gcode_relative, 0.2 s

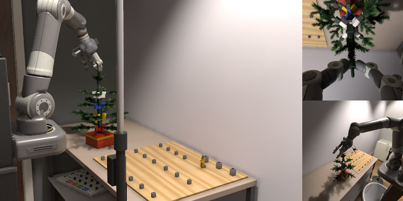R 485 421 1204, 45 9 -89, -9 99 6, 7, tips 0 -17 175, 30 95 177, 0 13 177, -30 95 176. Base. Camera -204 -1408 1436, 48 85 -21, 87 -49 1

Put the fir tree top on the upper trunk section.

G91 G1 X0.9 Y-0.3 Z-10.4 A0.7 B-0.2 C0.0 S0.0
